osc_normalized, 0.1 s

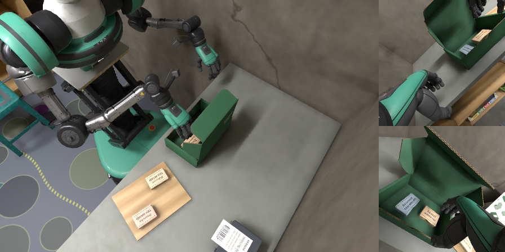R 464 0 923, 0 1 -100, 100 0 0, 66, tips 15 6 124, 21 87 126, 4 87 125, -13 88 121, -27 88 110. L 370 297 890, 7 -1 -100, -98 19 -7, 52, tips 15 -13 124, 21 -80 125, 4 -80 125, -12 -81 121, -27 -82 109. Base. Camera 754 -345 1755, -28 38 -88, 80 61 1

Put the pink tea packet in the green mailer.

[-0.031, -0.140, 0.002, 0.000, 0.000, 0.000, -0.37, 0.000, 0.000, 0.000, 0.000, 0.000, 0.000, 0.000, 0.000, 0.000, 0.000, 0.000, 0.000, 0.000, 0.000, 0.000, 0.000, 0.000, 0.000, 0.000, 0.000, 0.000, -0.08, 0.000, 0.000, 0.000, 0.000, 0.000, 0.000, 0.000, 0.000, 0.000, 0.000, 0.000, 0.000, 0.000, 0.000, 0.000, 0.000, 0.000, 0.000]
